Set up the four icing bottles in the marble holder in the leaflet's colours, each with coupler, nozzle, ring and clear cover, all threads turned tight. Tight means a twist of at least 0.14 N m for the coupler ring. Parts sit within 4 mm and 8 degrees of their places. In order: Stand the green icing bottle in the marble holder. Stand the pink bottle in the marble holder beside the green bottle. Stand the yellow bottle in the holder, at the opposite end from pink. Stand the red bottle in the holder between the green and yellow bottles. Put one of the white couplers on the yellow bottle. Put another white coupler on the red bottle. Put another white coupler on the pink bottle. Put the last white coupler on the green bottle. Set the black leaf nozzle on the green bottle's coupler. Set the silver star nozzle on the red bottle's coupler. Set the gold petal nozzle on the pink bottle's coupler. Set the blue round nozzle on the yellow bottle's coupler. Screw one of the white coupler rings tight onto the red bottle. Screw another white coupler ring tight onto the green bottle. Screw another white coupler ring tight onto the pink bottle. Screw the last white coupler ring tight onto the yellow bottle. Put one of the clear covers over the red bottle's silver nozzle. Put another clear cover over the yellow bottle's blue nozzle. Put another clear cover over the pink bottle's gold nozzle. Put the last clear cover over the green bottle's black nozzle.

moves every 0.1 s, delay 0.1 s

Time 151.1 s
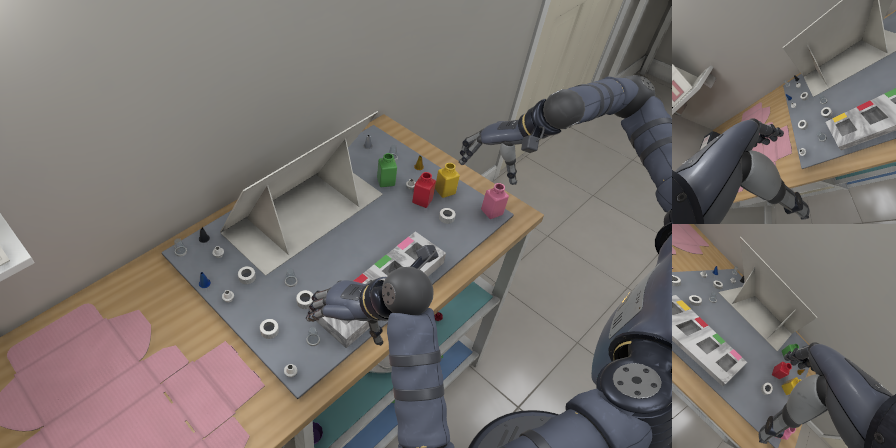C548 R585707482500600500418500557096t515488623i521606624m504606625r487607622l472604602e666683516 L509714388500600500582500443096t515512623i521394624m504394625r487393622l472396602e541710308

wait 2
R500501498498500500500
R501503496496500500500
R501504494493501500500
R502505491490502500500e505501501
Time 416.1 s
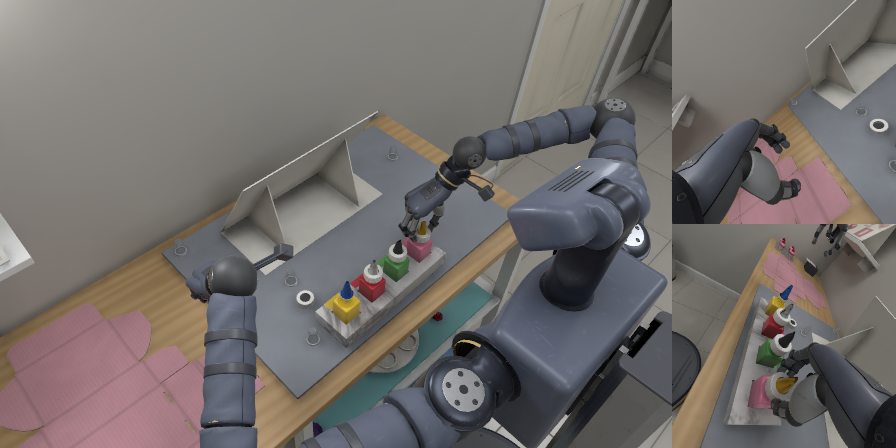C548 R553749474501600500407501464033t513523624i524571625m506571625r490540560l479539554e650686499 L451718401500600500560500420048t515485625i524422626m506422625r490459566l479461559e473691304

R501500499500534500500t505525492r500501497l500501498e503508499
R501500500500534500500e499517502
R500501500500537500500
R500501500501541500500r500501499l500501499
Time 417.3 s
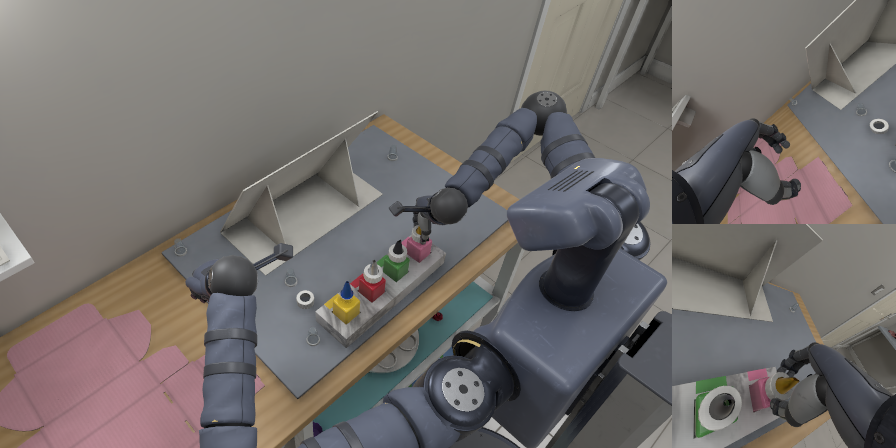C548 R553749473499600500505501600033t514523624i524572625m506570624r490543556l478542551e613682500 L451718401500600500560500420048t515485625i524422626m506422625r490459566l479461559e473691304

R500500500500524499500e477479487
R500500500500511499500
Rt504523494m499490497r500501500
Rt503517496i499490498m500493498
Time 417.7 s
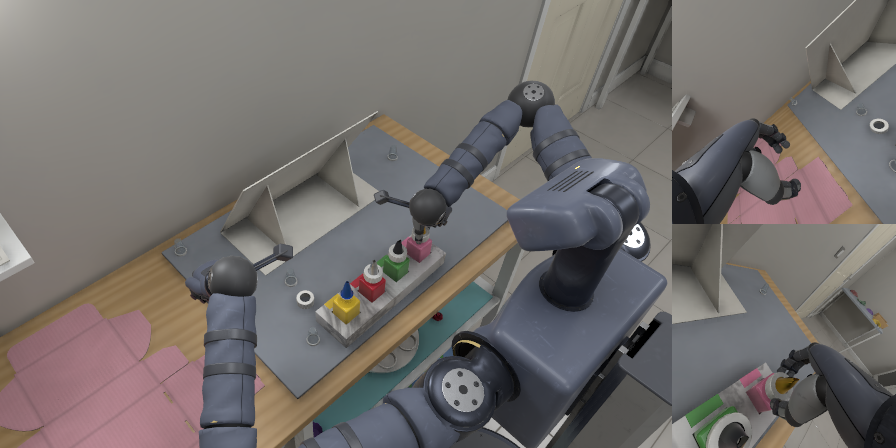C548 R553749473500600501534499594033t514523624i524572625m506570624r490543556l478542551e602672495 L451718401500600500560500420048t515485625i524422626m506422625r490459566l479461559e473691304

Rm500493498
Rt502510498i499494499m500496499
R500500500t500502500i500499500m500499500
R500500500500496500500t500499500i500501500m500501500
R500500500499488500500t500498500i500502500m500502500
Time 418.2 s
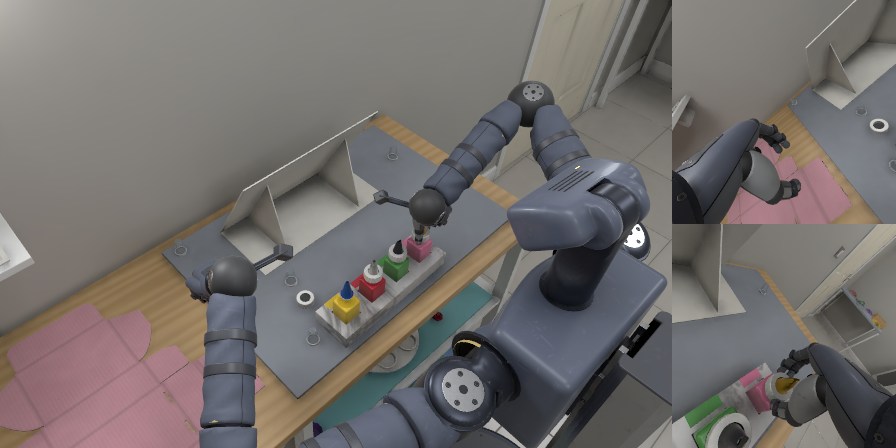C548 R553749473500600501533499594035t514521624i524572625m506571625r490543556l478542550e602672495 L451718401500600500560500420048t515485625i524422626m506422625r490459566l479461559e473691304

R501500500499476500500t500497500i500503500m500503500
R501500500500462500500t500495500i500505500m500505500r500499501l500499501e528494505
R500500500500452500500i500503500m500505500r500498504l501497503
R501500500500448500500t501498500m500502500r500497505l500499504e552499507
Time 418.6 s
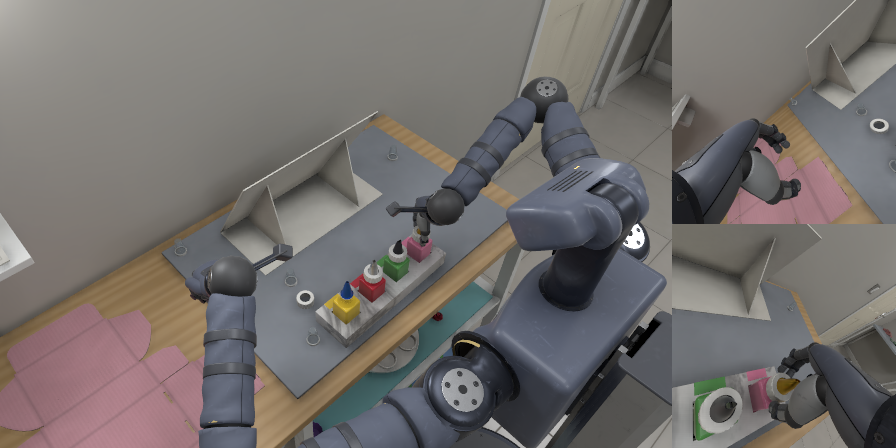C548 R553750473501600500489500599044t514517624i524577625m506576625r490543556l478541551e609671496 L451718401500600500560500420048t515485625i524422626m506422625r490459566l479461559e473691304

R501499500500448500500r500499506l500500505
R501499500499448500500r500500503l501499504e563508502
R500500500499449501500r500500502l501499504
R500500500499454501500r500500502e546504494
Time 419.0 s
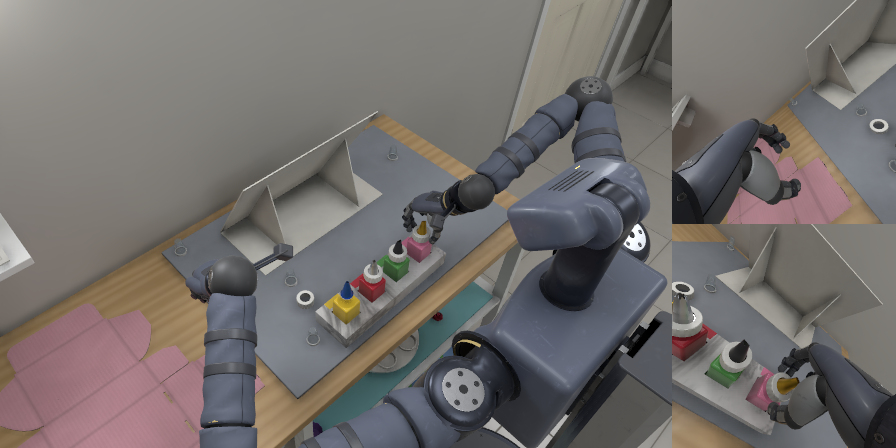C548 R553750473501600500416501554046t515516624i524577625m506577625r490541563l479539558e639674499 L451718401500600500560500420048t515485625i524422626m506422625r490459566l479461559e473691304

R501500501500458501500r500500502e529494491
R500499501499463501500r500500502l500500501
R499499501499468500500
R499499501500471500500r500500501e505503500
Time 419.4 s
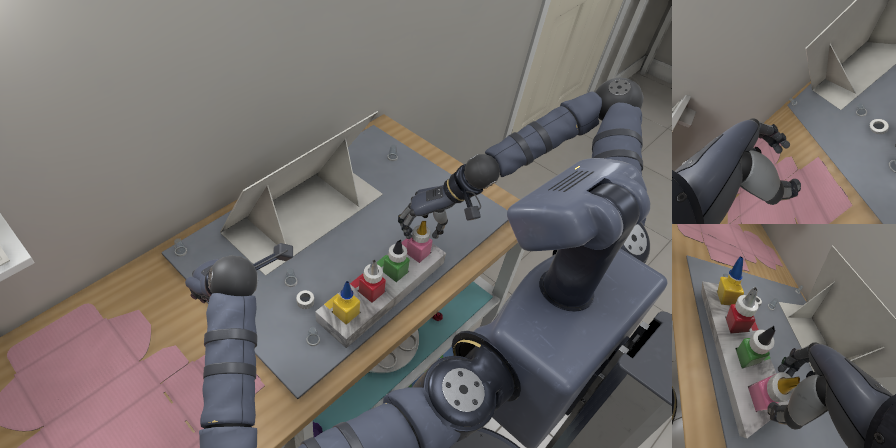C548 R553750473501600500400501500046t515516624i524577625m506577625r490541565l478539559e648670496 L451718401500600500560500420048t515485625i524422626m506422625r490459566l479461559e473691304

R499499501500472501500e506518504
R500500501499471501500e505527506
R501501501500469500500e499531507
R500500500500467500500e494533508
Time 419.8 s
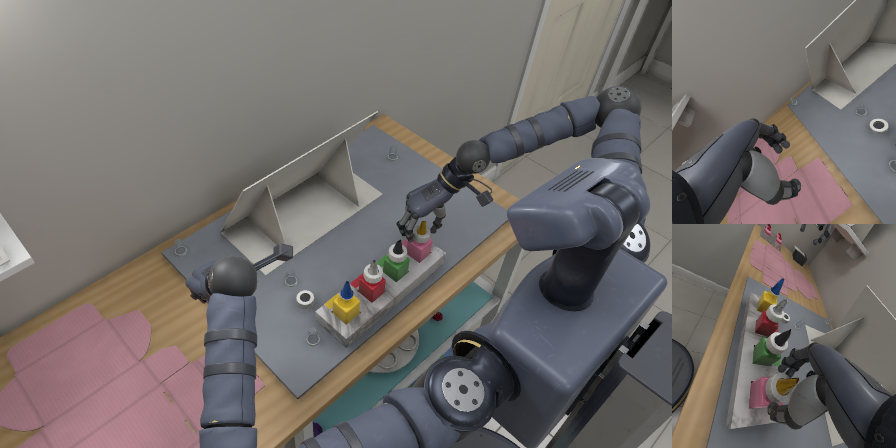C548 R553749474501600500407501463046t515516624i524577625m506577625r490541566l478539559e649677497 L451718401500600500560500420048t515485625i524422626m506422625r490459566l479461559e473691304

R500500500500461500500e485534509
R500500500500453500500
R500501500499449500500
R499500500499448500500
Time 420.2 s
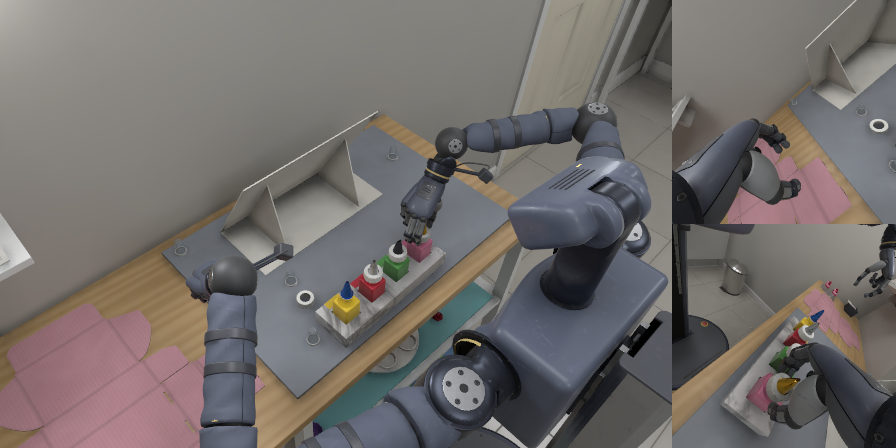C548 R553749474500600501447501415046t515516624i524577625m506577625r490541566l478539559e643690501 L451718401500600500560500420048t515485625i524422626m506422625r490459566l479461559e473691304

R499500499500457500500e460502503
R499500499501469500500
R500499500501482499500
hold
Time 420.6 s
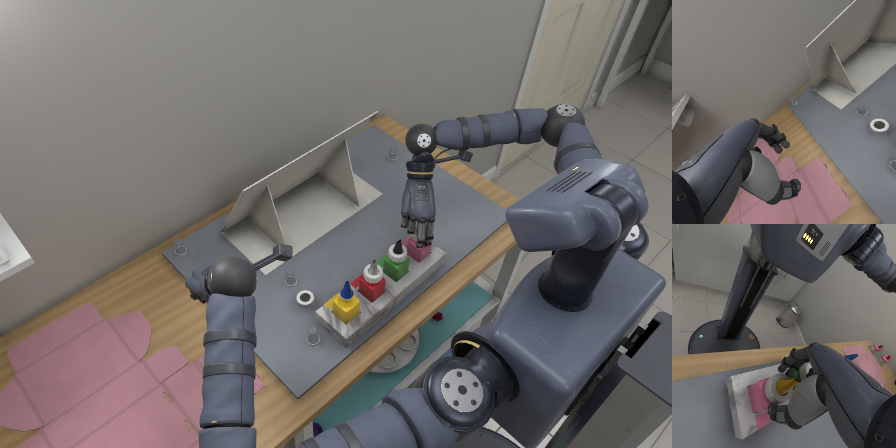C548 R553749473500600500503500400046t515516624i524577625m506577625r490541566l478539559e625692502 L451718401500600500560500420048t515485625i524422626m506422625r490459566l479461559e473692304

R501500501500499500500
hold
Rt500502500i500498500m500499500
Rt500505500i500495500m500496500
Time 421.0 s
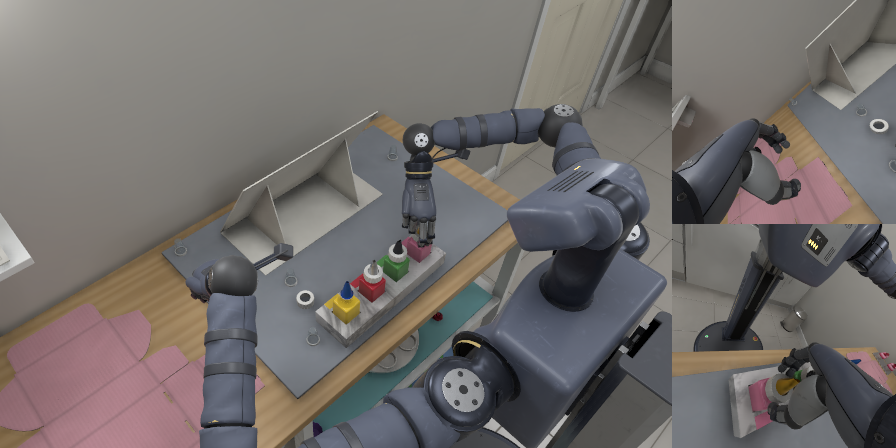C548 R553749473500600500504500400046t515516624i524577625m506577625r490541566l478539559e625692502 L451718401500600500560500420048t515485625i524422626m506422625r490459566l479461559e473692304

Ri500495500m500496500
R500500500501501500500t500504500i500495500m500496500
Rt500499500i500495500m500496500
R500500500500507500500t500498500i500497500m500496500
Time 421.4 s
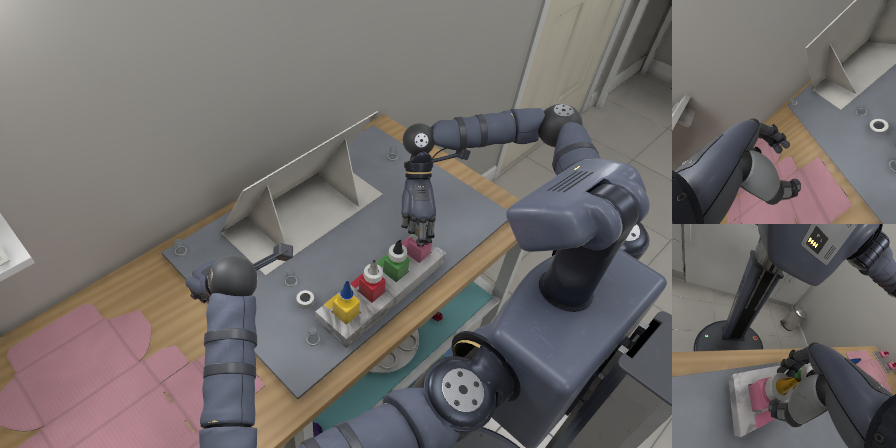C548 R553749474500600500504500400037t515520624i524572626m506572625r490541566l478539559e625692502 L451718401500600500560500420048t515485625i524422626m506422625r490459566l479461559e473692304

R500500500500517500500t500501500i500499500m501500500
R501501500500531500500t501513498i499494499m500496499r500500499l501500499e528498499
R501500500500544501500t502524495i498489497m500491497r500500497l501500497
R501500501500551501500t503528492i498485496m499487495e544494494
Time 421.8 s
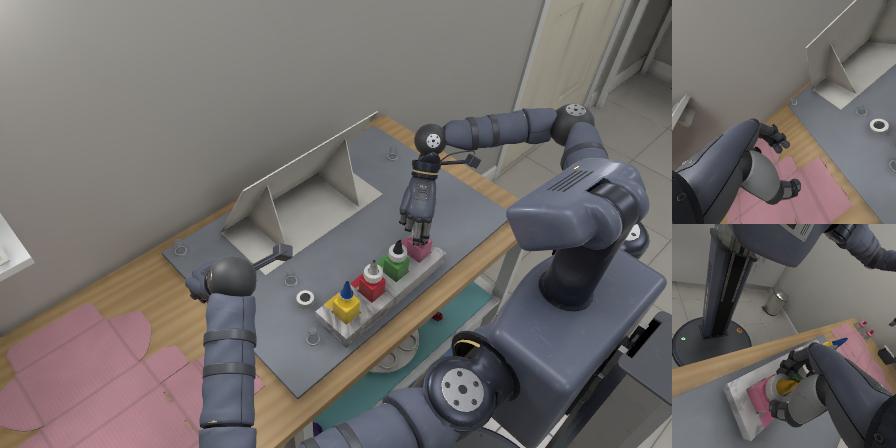C548 R553750473501600501460501408034t515521624i524570626m506571625r490541564l479539558e637692502 L451718401500600500560500420048t515485625i524422626m506422625r490459566l479461559e473691304

R501500500500553501500m499486495r500500497l501500497e540487491
R500500500500548501500t503527492i498484496m499485495r500500497
R500500500500540500500l500500498
R500500500500535500500r500500497l500500498e511486495
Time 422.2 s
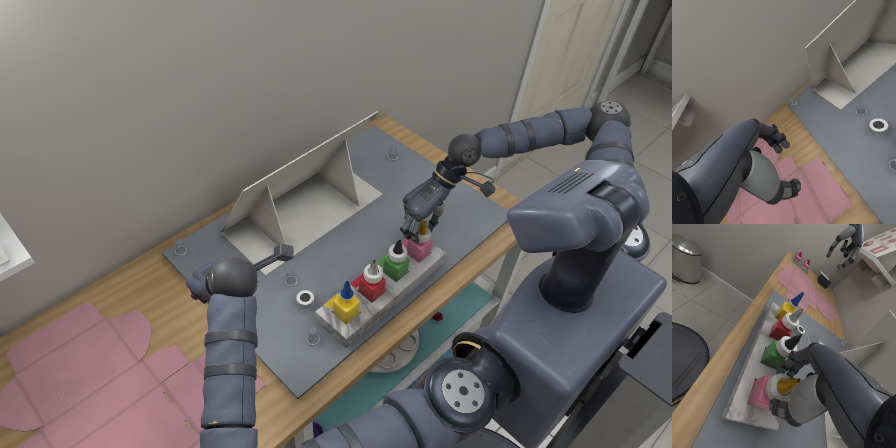C548 R553750473501600500410501457033t515522624i524569626m506570625r490540561l479539555e650687499 L451718401500600500560500420048t515485625i524422626m506422625r490459566l479461559e473692304

R500500500500534500500
R500500500500534500500r500501497l500501498
R501500500500534500500e497494500
R500500500500534500500
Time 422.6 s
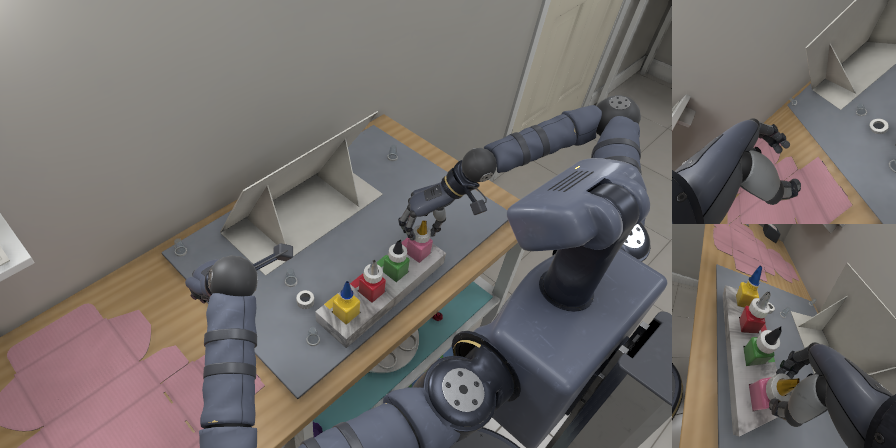C548 R553750473501600500400501506033t515522624i524569626m506570625r490541557l479540552e651683498 L451718401500600500560500420048t515485625i524422626m506422625r490459566l479461559e473691304

R500500500500538500500r500501499l500501499
R500500500500543500500
R500500500501547500500e455495508
R499500500501551500500t502528491r499501499l500501499
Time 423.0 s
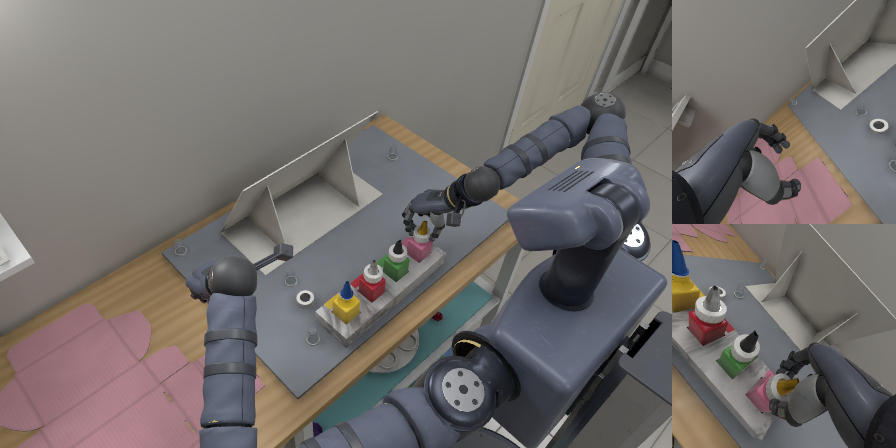C548 R553750473500600500417500556033t515522624i524569626m506570625r490542557l478541552e644683500 L451718401500600500560500420048t515485625i524422626m506422625r490459566l479461559e473691304

R499500500500554500500e436492502
R500500500500555499500
R500500500500547499500e447499494
R501500499500534499500t509528492e463491492
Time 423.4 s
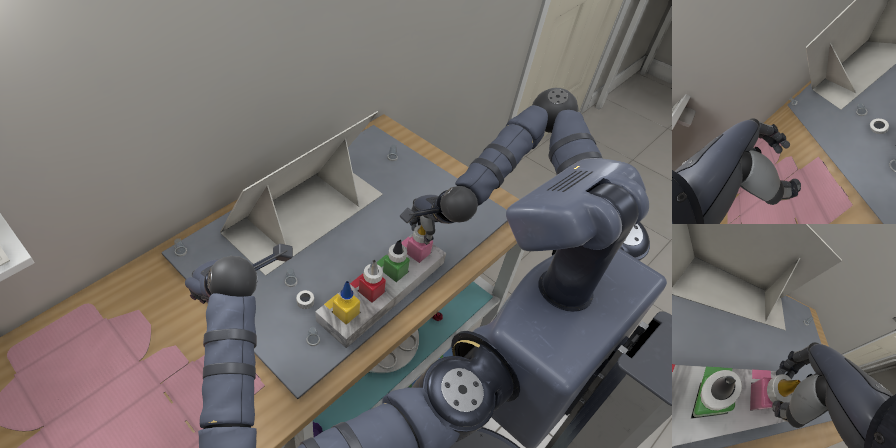C548 R552750474499600500489500599032t507522623i524567625m506572625r490543556l478542551e614681500 L450718401500600500560500420048t515485625i524422626m506422625r490459566l479461559e473691304

R502499499500521499500t513528492m500483494r500501500e478488493
Rt517527493
Rt520527493m499483494
Rt521528492
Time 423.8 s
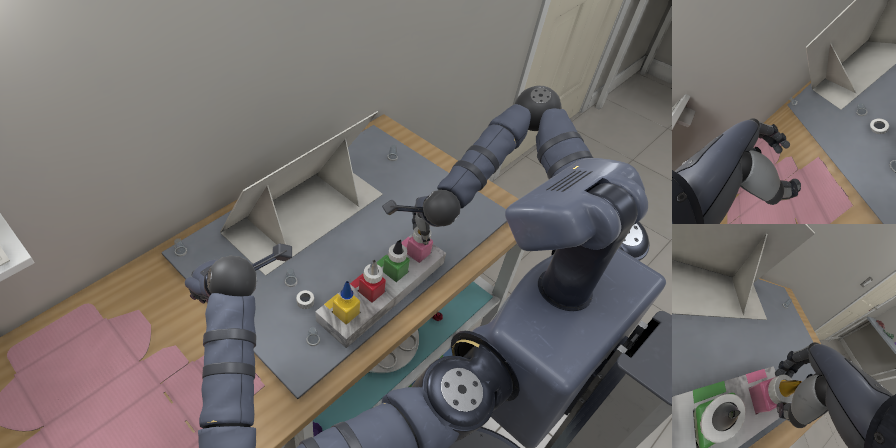C548 R552750474500600501506499600031t503523623i526566625m508571625r490543556l478542551e608678498 L451718401500600500560500420048t515485625i524422626m506422625r490459566l479461559e473692304

Rt519528492m498484494
Rt511513498i498494498m499492497
Rt499500500i500501500m501500500
Rt500498500i500502500m501501500
Rt500497500i500502500m500503500
R501500500t500497500i500503500m500504500
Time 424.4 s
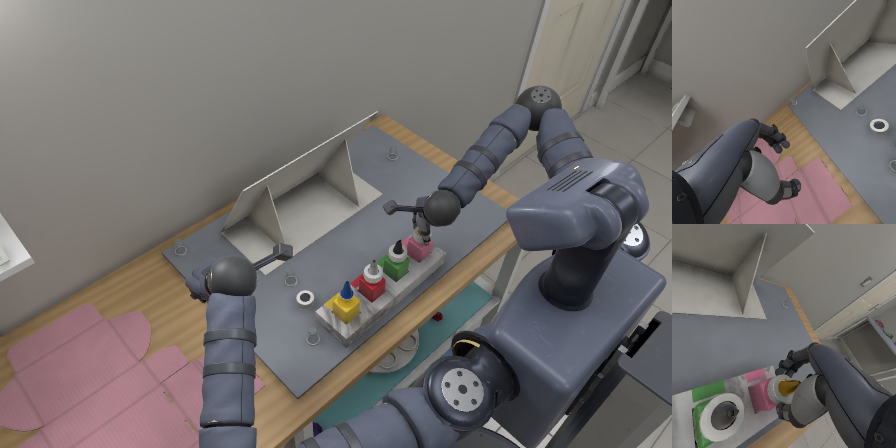C548 R553750473500600501506499600034t503521623i526569625m508573626r490543556l478542551e608678498 L451718401500600500560500420048t515485625i524422626m506422625r490459566l479461559e473691304

Rt504494500i499509500m500506500r500498502l500499502
Rt507496501i498508500m499503500r500499503l500499503
Rt508498501i498504500r500498507l501498506
Rt507500501m499499500l501499504
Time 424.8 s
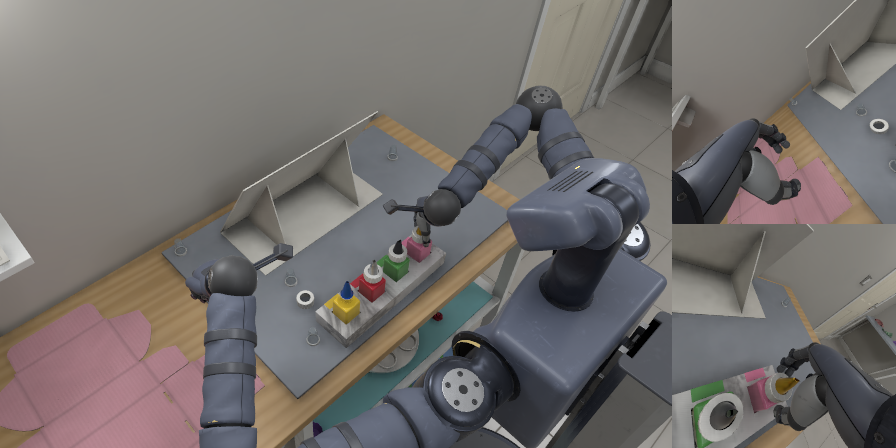C548 R553750473500600500507500600047t507516623i525577626m507578626r490542558l478541553e609678498 L451718401500600500560500420048t515485625i524422626m506422625r490459566l479461559e473692304

Rr500500502l500500503
Rr500500502l500500502
Rt501501500r500500502
Rr500499503
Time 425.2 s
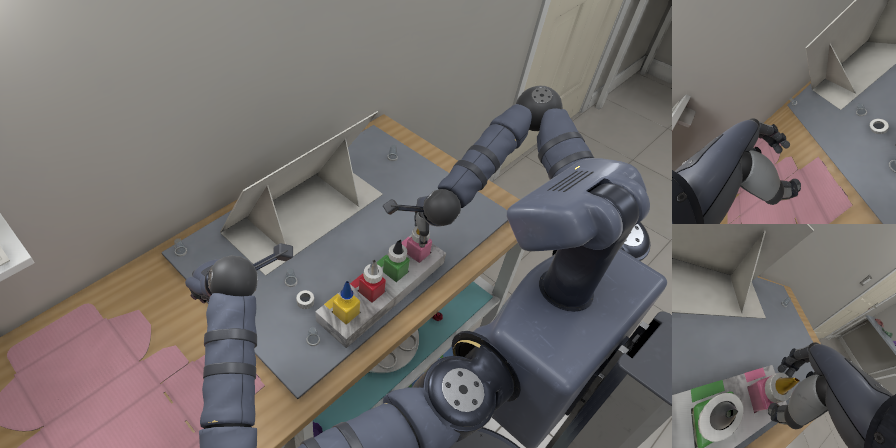C548 R553750473500600500507500600046t514516624i524577626m506577626r490541564l478540558e609678498 L451718401500600500560500420048t515485625i524422626m506422625r490459566l479461559e473692304

Rl501500501
Rt501500500
hold
Rl500499501
R500500500500495500500
R500500500500488500500
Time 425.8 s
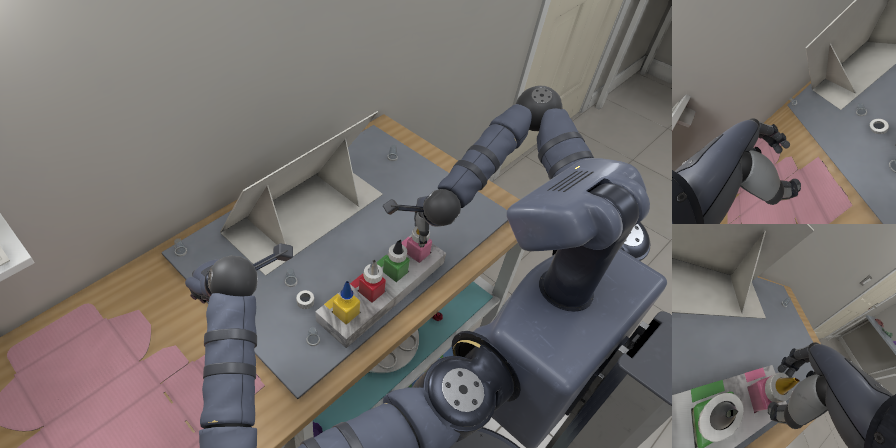C548 R553750473500600500504500600046t515516624i524577626m506577626r490540566l478539560e609678498 L451718401500600500560500420048t515485625i524422626m506422625r490459566l479461559e473692304

R500500500500477500500
R501500500500465500500e535496505
R501499500500459501500
R501499500500458501500
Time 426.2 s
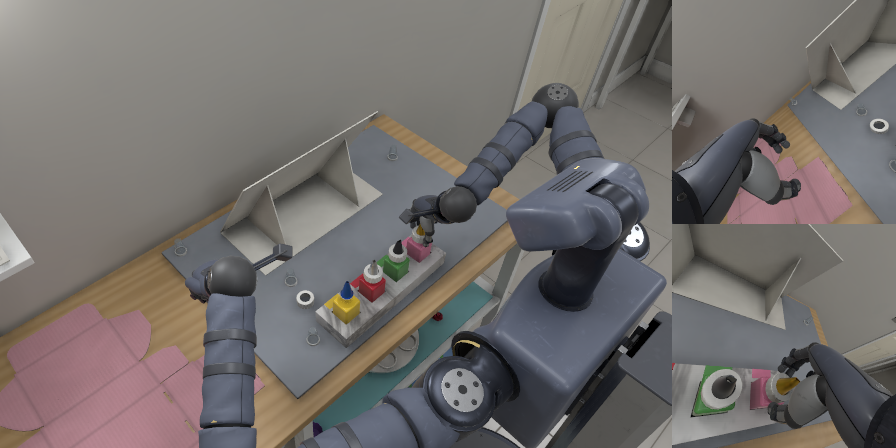C548 R553750473501600500465500594046t515516624i524577626m506577626r490540566l478539560e617677499 L451718401500600500560500420048t515485625i524422626m506422625r490459566l479461559e473692304

R501499500500464500500e544503500
R500499500500473500500
R499500500500484500500
hold
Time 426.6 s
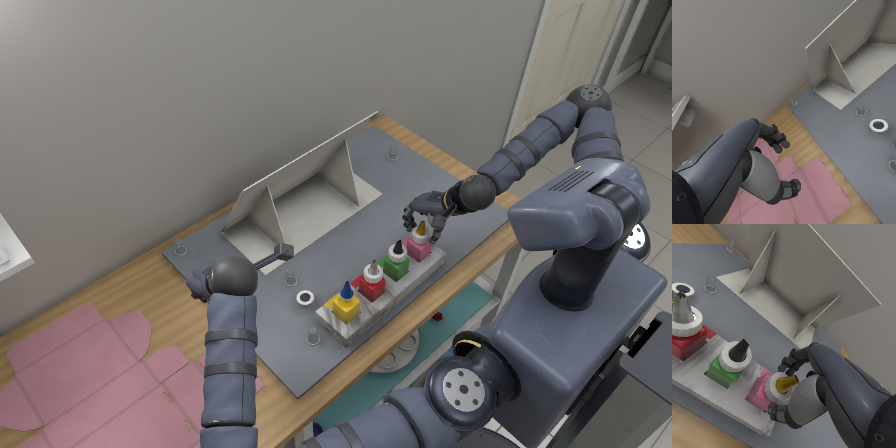C548 R553750473501600501426500567046t515516624i524577626m506577626r490540566l478539560e635678500 L451718401500600500560500420048t515485625i524422626m506422625r490459566l479461559e473692304

hold
hold
Rt500505500i500495500m500495500
hold
R501500500499500501500t500505500i500494500m500494500
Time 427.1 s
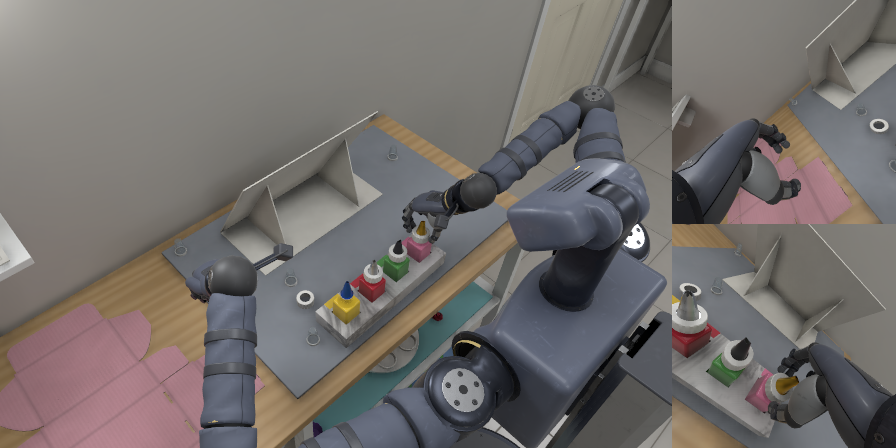C548 R553750473500600501424500565039t515520624i524573626m506574626r490540566l478539560e637679500 L451718401500600500560500420048t515485625i524422626m506422625r490459566l479461559e473692304

R501500500499501501500t500504500i500494500m500494500
R501500499500507500500t500500499i500499500m500499500
R500500499500515500500t501511498i499495499m500496498r500500499l501500499
R499500499500526500500t502522494i498490497m499491496r500500497l501500497e467494501
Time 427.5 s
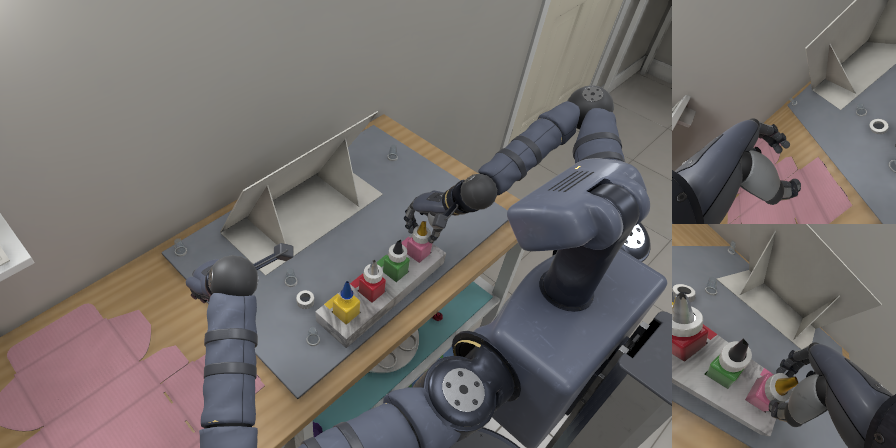C548 R553750473500600500429500571036t515520624i524572626m506571626r490540566l478539560e636679500 L451718401500600500560500420048t515485625i524422626m506422625r490459566l479461559e473692304

R499500500500533499500t503529492i498486496m499487495
R500499500500529499500t506526492r500500497l501500497
R501499500500521500500t511527493i498486497m499485495r500500497
R502499501500512500500t516527493i497487497m499484495l501500498
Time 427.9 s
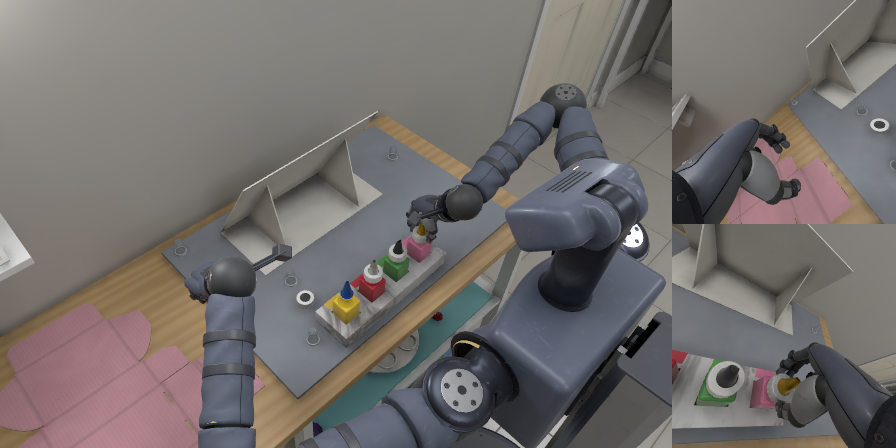C548 R552750473500600500463500593031t505524623i525569625m507572625r490540562l479539556e622678500 L450718401500600500560500420048t515485625i524422626m506422625r490459566l479461559e473692304

Rt519528492r500500497l500500498
hold
Rt521528491m499483494r500501497l500500498
Rt515522495i497491497m499487496
Rt506507499i499497499m499495499r500500501l501500500
